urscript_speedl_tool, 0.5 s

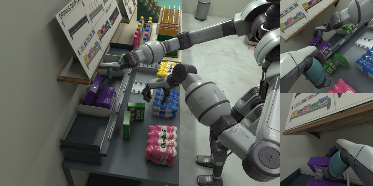R -203 790 950, -40 58 -70, -89 -44 14, 32, tips 21 32 153, 29 84 154, 6 85 154. L 123 783 828, -1 100 -2, 92 0 -39, 52, tips 21 -21 153, 30 -94 155, 6 -94 155. Base. Camera 1089, 3 67 74, 100 -5 0

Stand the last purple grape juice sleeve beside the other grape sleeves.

speedl(in_tool([-0.053, 0.003, 0.045, 0.24, 0.00, 0.25]), a=5) # right
rq_move(219) # right
set_thumb([0.000, 0.000, 0.000]) # right
set_index([0.000, 0.000, 0.000]) # right
set_middle([0.000, 0.000, 0.000]) # right
speedl(in_tool([0.000, 0.000, 0.000, 0.00, 0.00, 0.00]), a=5) # left
rq_move(143) # left
set_thumb([0.000, 0.000, 0.000]) # left
set_index([0.000, 0.000, 0.000]) # left
set_middle([0.000, 0.000, 0.000]) # left
set_base([0.000, 0.000, 0.000])
